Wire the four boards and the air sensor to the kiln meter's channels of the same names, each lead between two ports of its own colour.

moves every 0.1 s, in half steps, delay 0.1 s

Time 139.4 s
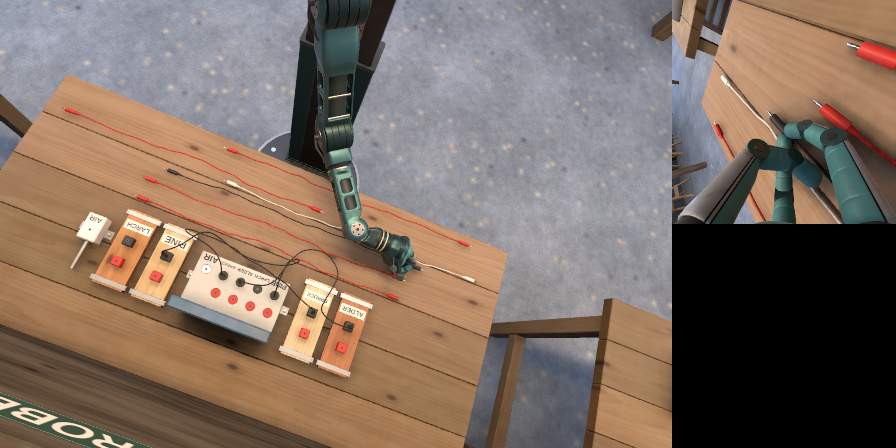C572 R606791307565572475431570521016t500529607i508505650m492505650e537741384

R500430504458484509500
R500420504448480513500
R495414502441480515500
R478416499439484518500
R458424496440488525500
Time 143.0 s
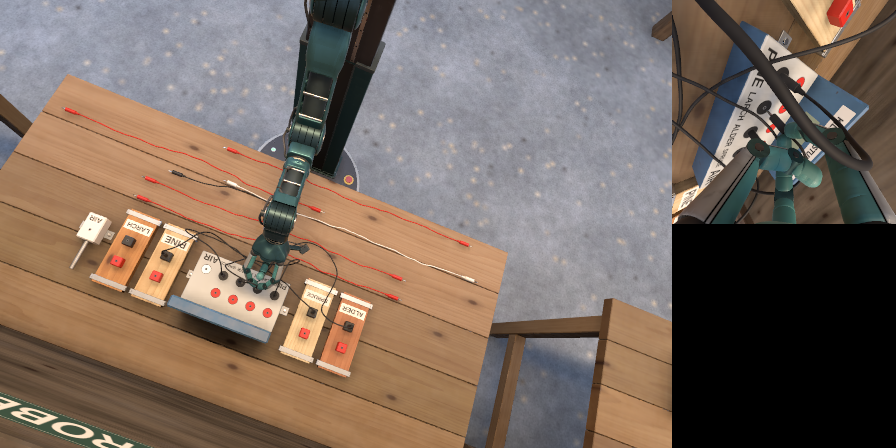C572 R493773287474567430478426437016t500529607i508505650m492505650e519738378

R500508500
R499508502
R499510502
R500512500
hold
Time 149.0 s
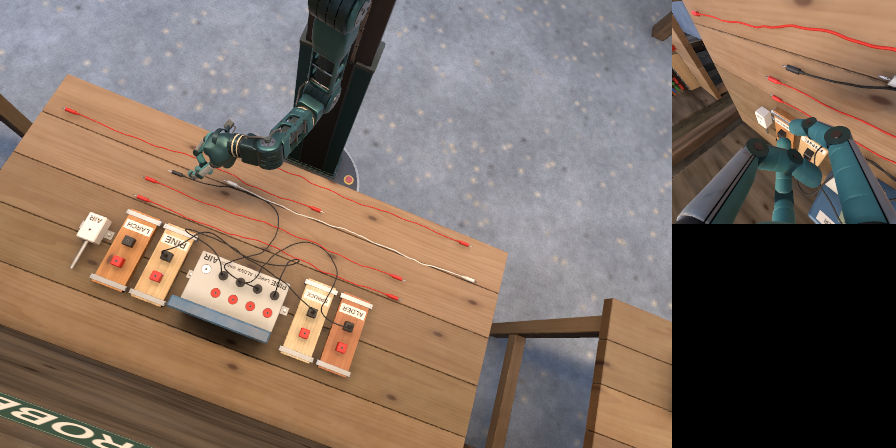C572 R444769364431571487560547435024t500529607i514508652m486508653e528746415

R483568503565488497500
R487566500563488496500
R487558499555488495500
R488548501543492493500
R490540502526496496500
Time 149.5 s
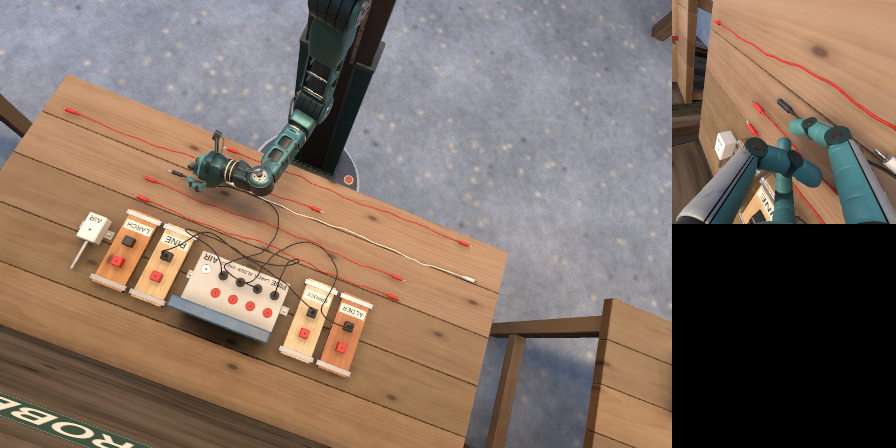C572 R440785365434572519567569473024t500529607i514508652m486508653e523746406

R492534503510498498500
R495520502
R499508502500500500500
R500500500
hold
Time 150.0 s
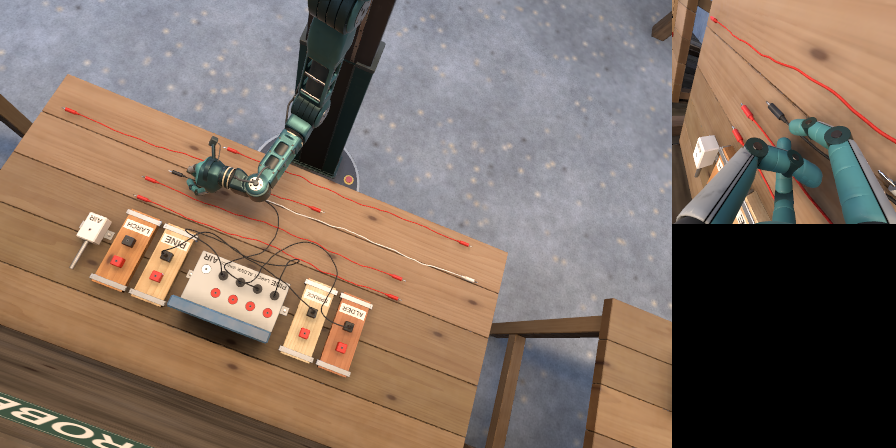C572 R439790366434572522568570477025t500529606i514508652m486508653e522746404

hold
hold
R481504507
R466510513499498497500
R466514513
R476516509500500500500
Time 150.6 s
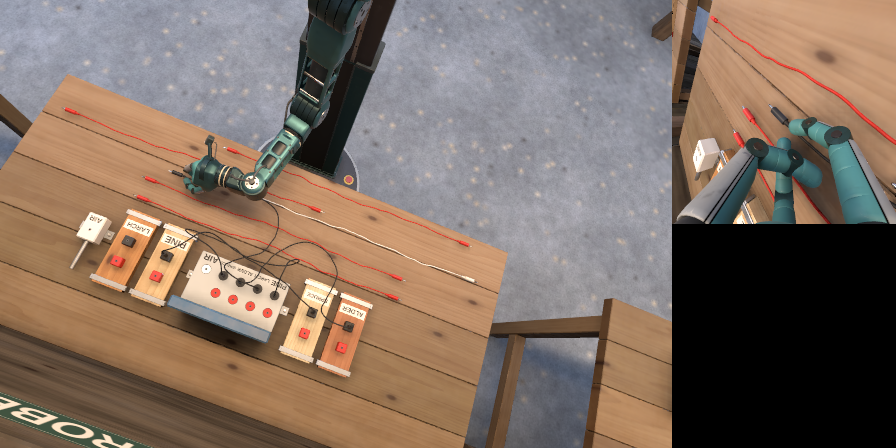C572 R435791368435573522569569477025t500529606i514508652m486508653e520746404

R487518505
R496518500
R500512500
Ri501500501
Ri502501502m498501502
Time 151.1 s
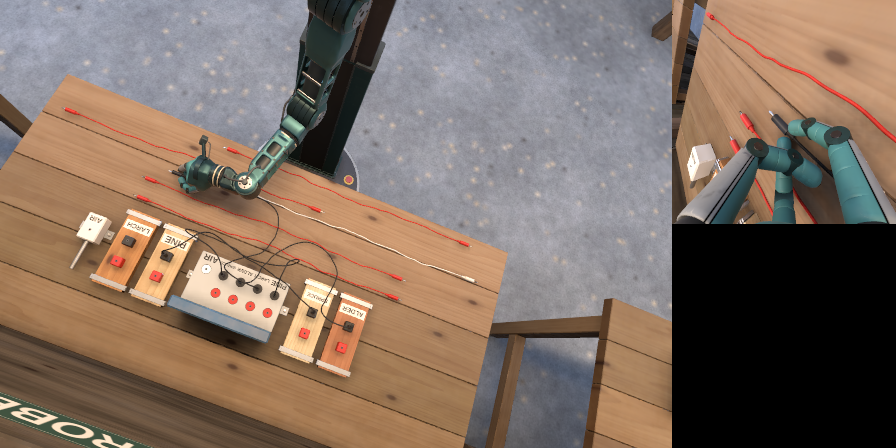C572 R432794368434572522568570477022t500529607i513507652m487507652e519745402

Ri503502503m497502502
Ri491495498m509495498
Rt500500499i482490488m518490488
Ri484491489m516490489
Ri488494491m513494491
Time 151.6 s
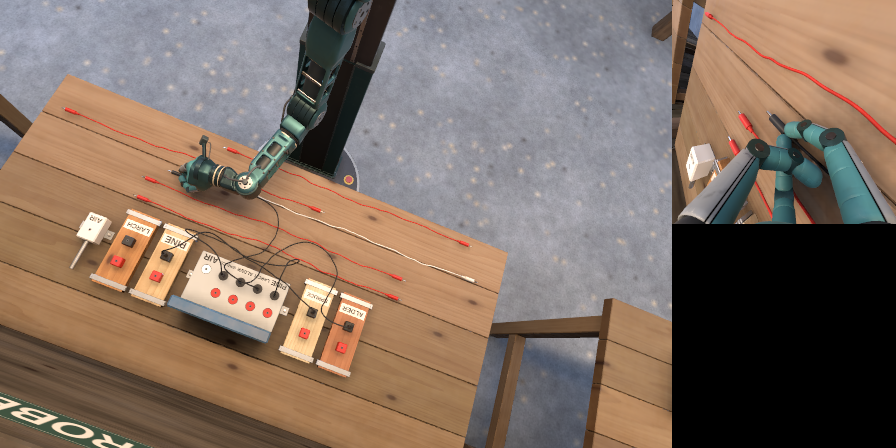C572 R432795368434572522568569477016t500529606i508505650m492505650e519745402

Ri489494493m511494493
R500502500t500500501i489494493m511494493
Ri489494493m511495493
hold
hold
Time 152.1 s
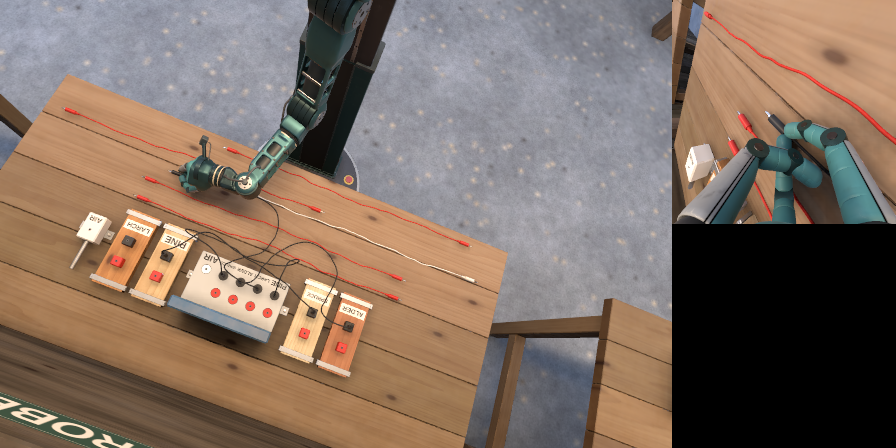C572 R432795368434572522568569477016t500529607i508505650m492505650e519745402

hold
R500486500496502500500
R499468502488504501500
R499456502474508504500
R499450502460512506500
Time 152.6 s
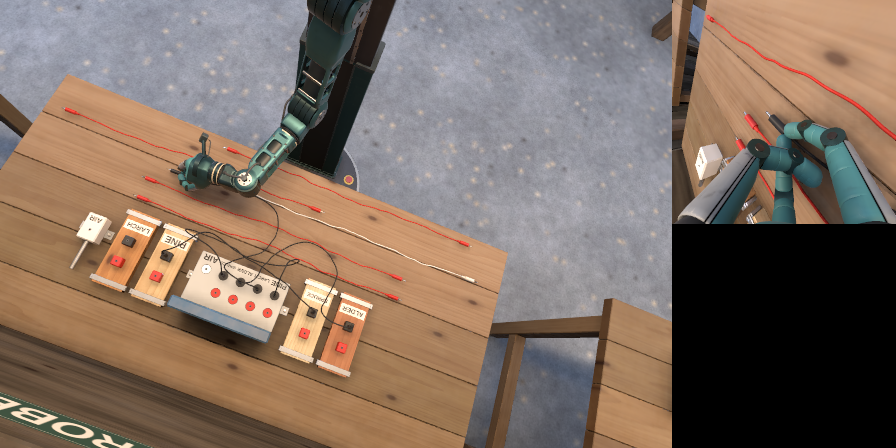C572 R432790368434573517567567468016t500529607i508505650m492505650e521746405

R500444504448516507500
R500440504441518508500
R501438503441518508500
R499438502442518506500
R496440498441518504500
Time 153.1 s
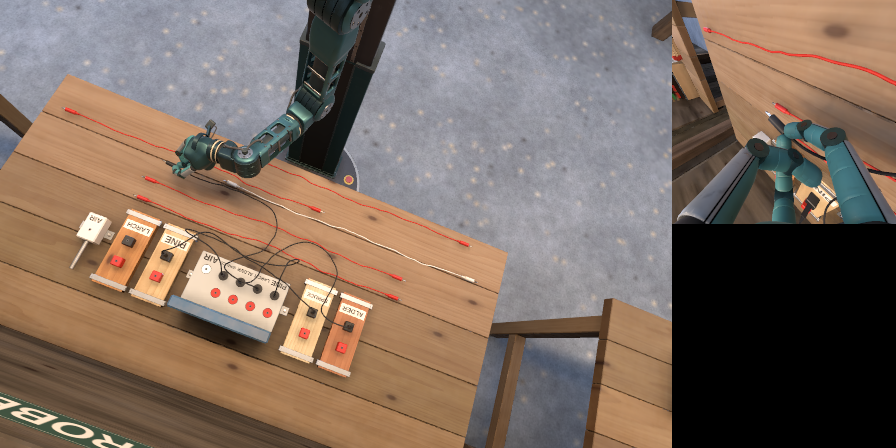C572 R432775368430571492556548433016t500529607i508505650m492505650e525746410

R493442492440518501500
R488446479441518499500
R483448466440518497500
R475456453439516494500
R470464445441514490500
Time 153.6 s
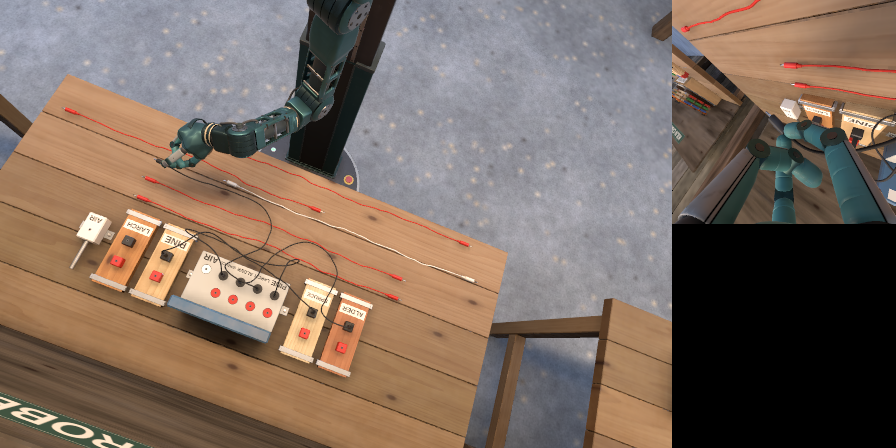C572 R428759361427558465542497409016t500529607i508505650m492505650e522746409

R467470438442514487500
R466474436442516482500
R465476433444516479500
R464474431445514475500
R462472425447514471500
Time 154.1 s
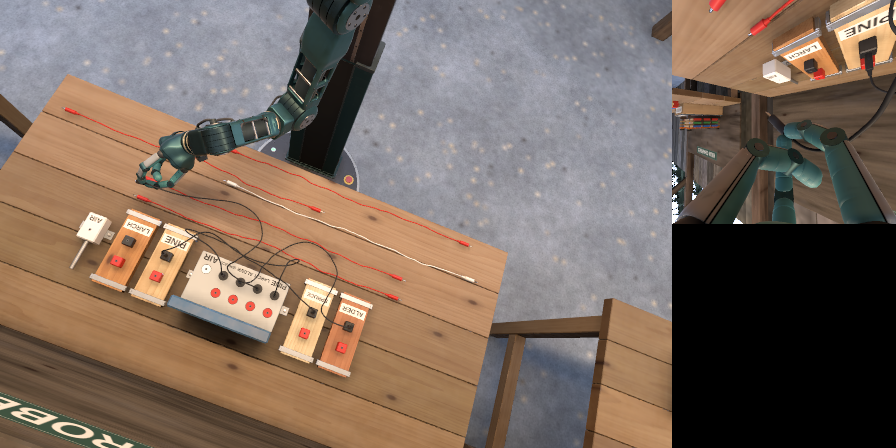C572 R420753345429547449526450418016t500529607i508505650m492505650e512744401

R459472422449516468500
R458472419453516463500
R457476416458514457500
R459496422468514450500
R464526435480514447500
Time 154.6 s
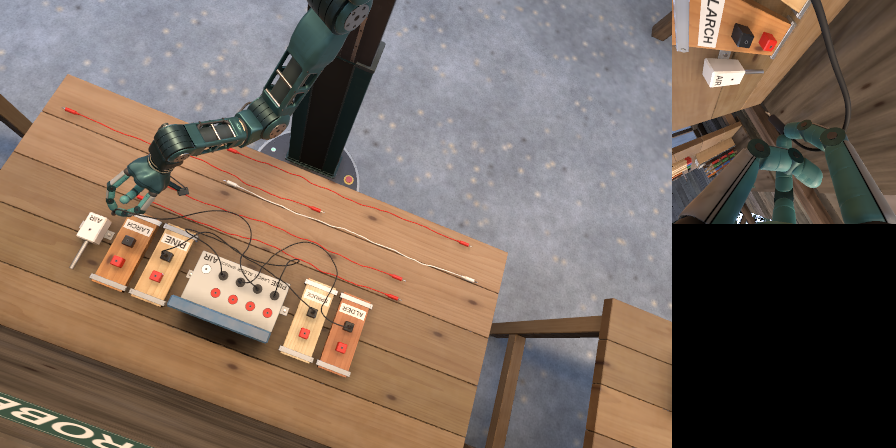C572 R408746321437547439487416448016t500529607i508505650m492505650e489731384

R480560462492514450500
R493586486497512459500
R500594500500508476500
R504586502500502491500
R504564502
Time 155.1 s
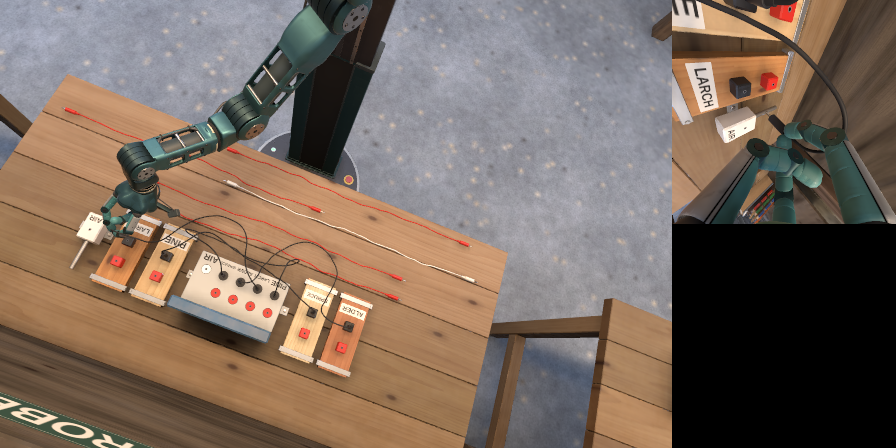C572 R405767316448562441458422454016t500529607i508505650m492505650e481724380

R502544501
R500522500
hold
hold
hold
R502504501504500495500
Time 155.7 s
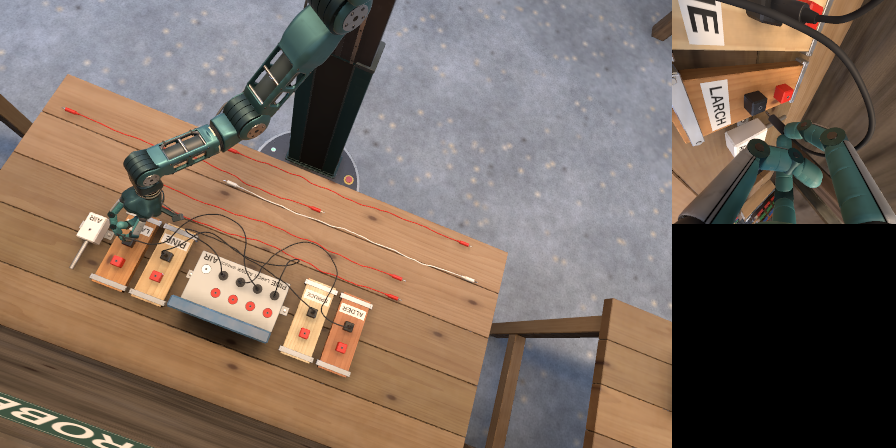C572 R405773316448562441458421454016t500529607i508505650m492505650e482725381

R501508503508500493500
R502508501
R500506500
R500506500
R500506500
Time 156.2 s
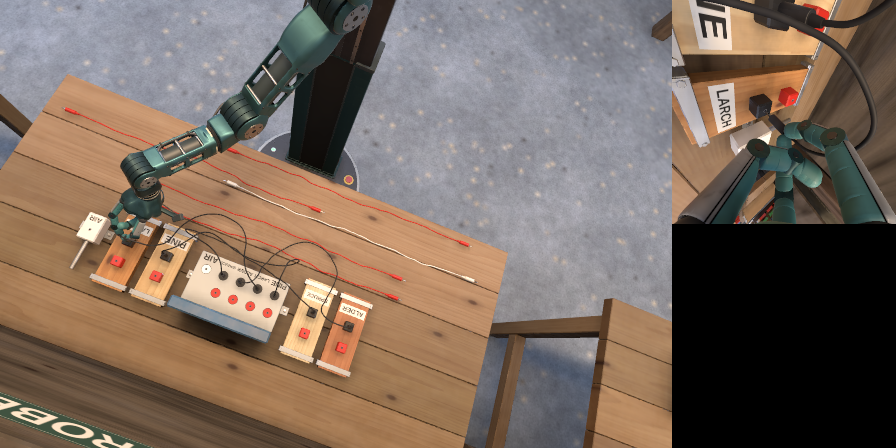C572 R406775317450566443456425452016t500529607i508505650m492505650e480723380

R500510500
R500512500
R502510501
hold
hold
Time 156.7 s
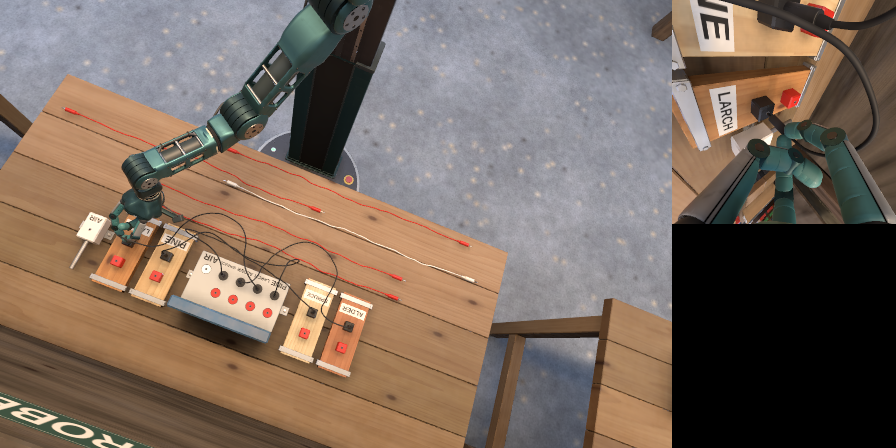C572 R406776317450565443456424452016t500529607i508505650m491505650e480723380

R500506500
hold
R500510500
R502516501
R502520501
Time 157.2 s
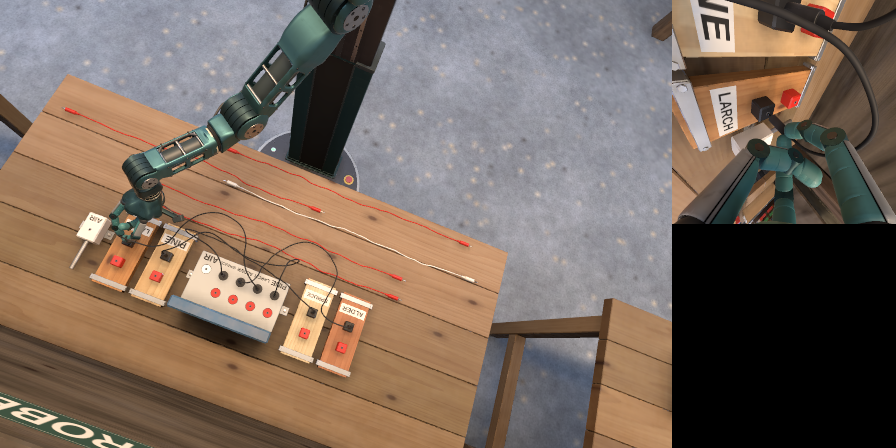C572 R406777316450565443456424452016t500529607i508505650m491505650e480723380

R500518500
R502522501
R504526502
R504528502
R503532503
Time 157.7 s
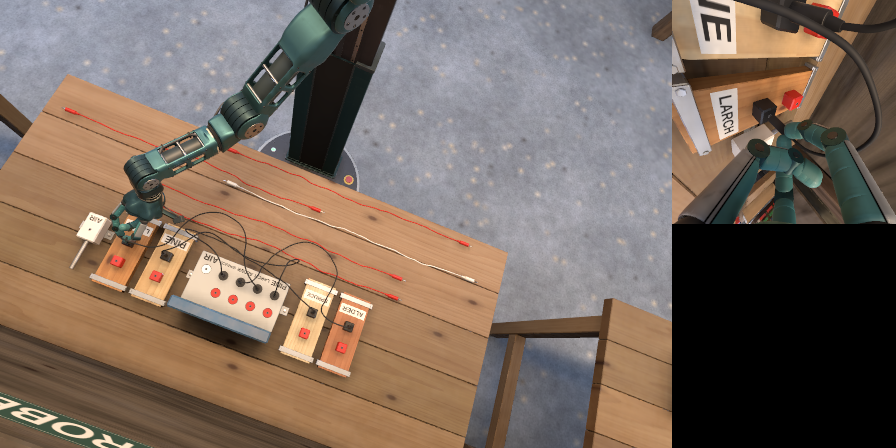C572 R405778316449564442457423453016t500529607i508505650m491505649e480723379

R503536503
R502532501
R504534502
hold
R494506495501500498500t500500498
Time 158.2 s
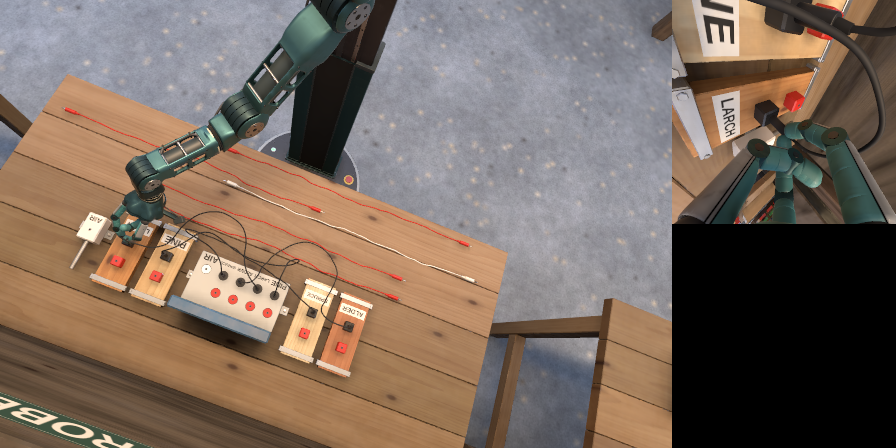C572 R405779316449563442458422453016t500529607i509505649m491505649e480723379

hold
hold
hold
hold
hold
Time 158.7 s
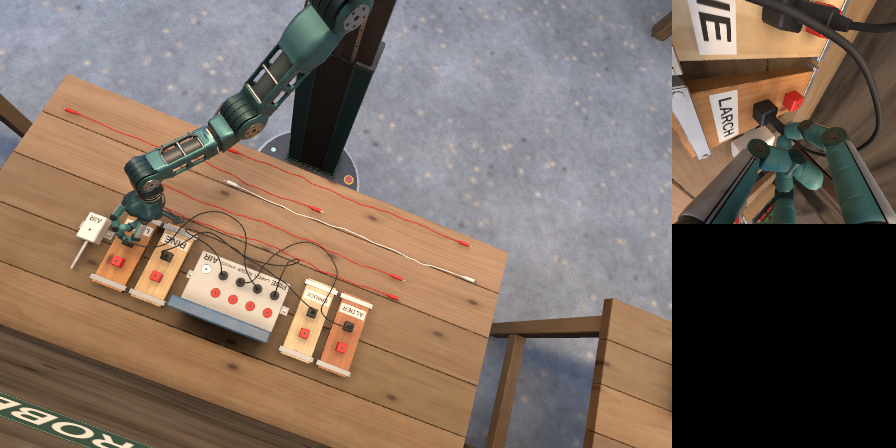C572 R405779316449563442457423453016t500529605i508505649m492505649e480723379

Rt500500501i496498497m504498497
Rt500500502i509505499m491505499
hold
Ri509505499m491505499
Rt500500499i506503501m494503501
Rt500500498i500500503m500500503
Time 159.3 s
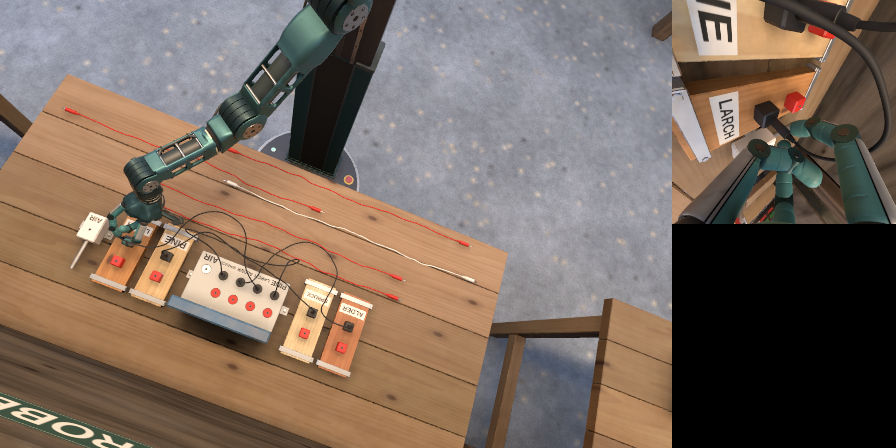C572 R404780316449564442457423453029t500529607i517510648m483510647e479722379

Ri496498503m504498503
Ri495497502m505497502
Ri497498502m503498502
Rt500500501
Rt500500502
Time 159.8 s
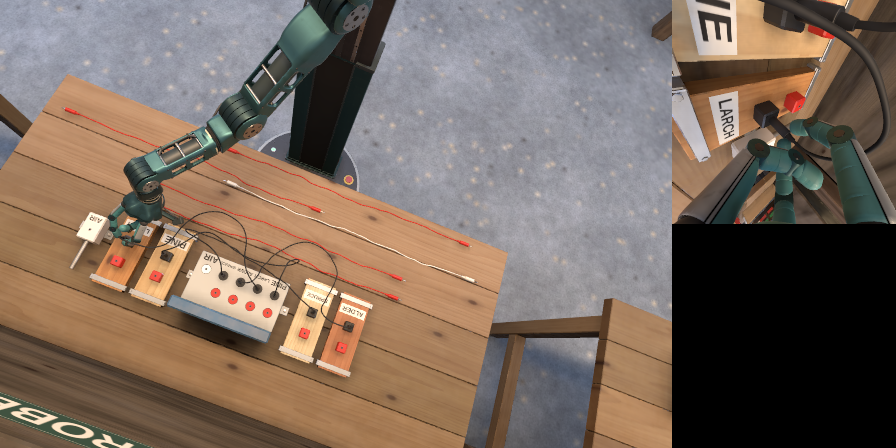C572 R405780316449564442457423453025t500529605i514508651m486508651e479722379

hold
R504498502
R510482511
R520464523
R532442537
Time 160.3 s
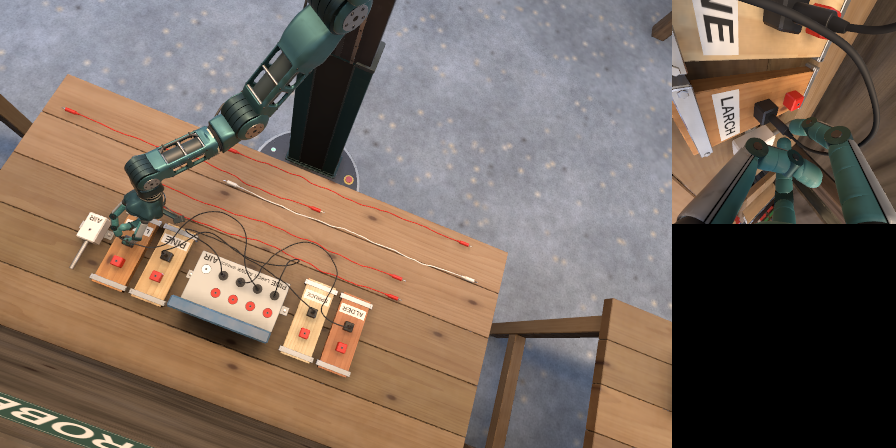C572 R407776318449564442457423453025t500529607i514508652m486508652e482726382

R541426545500498504500
R539430544503492523500
R533444537509486544500
R530458531515482553500
R525464531522480557500
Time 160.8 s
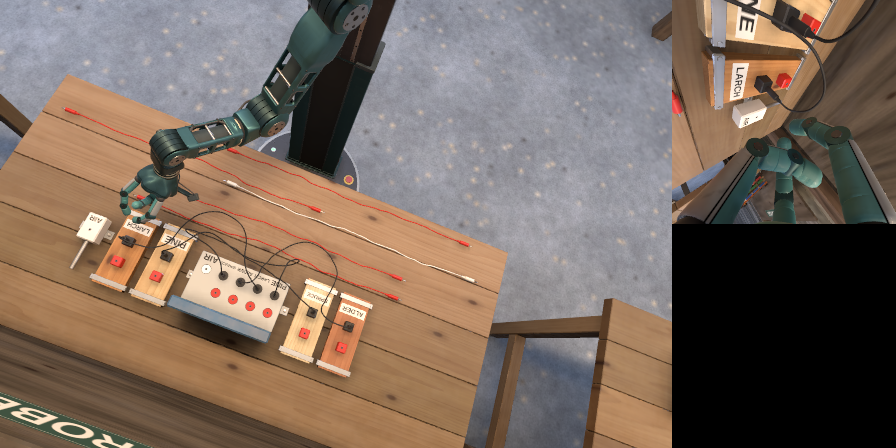C572 R416760328439553441482418445025t500529607i514508652m486508652e497737391

R525478536530480555500
R526490540536480552500
R522504543544480544500
R518512541548480540500
R517516539551480537500
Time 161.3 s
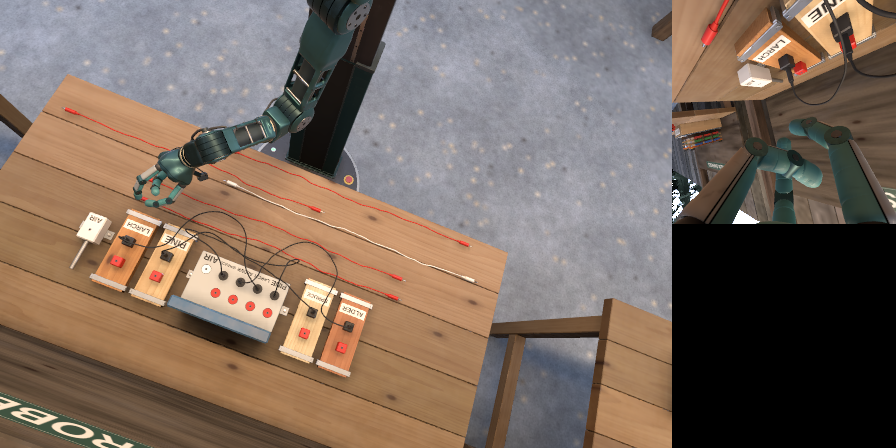C572 R422758339430544444527445421025t500529607i514508652m486508652e512744400

R515518535553480533500
R511524529555480529500
R507532523556480526500
R502534514558480522500
R497536507560480519500
